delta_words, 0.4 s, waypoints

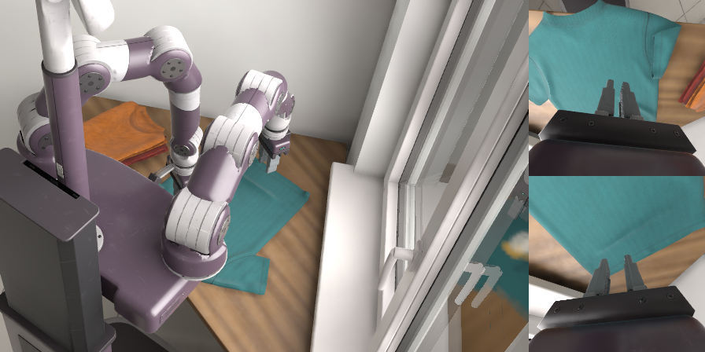R 189 1498 1304, 0 100 0, -50 0 87, 28. L -29 1501 1176, -2 100 5, -49 -5 87, 14. Base. Camera 1604, 9 76 64, 99 -12 0

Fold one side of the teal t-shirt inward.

R right 1 down 1 L right 1 tipaway 0 B519478612
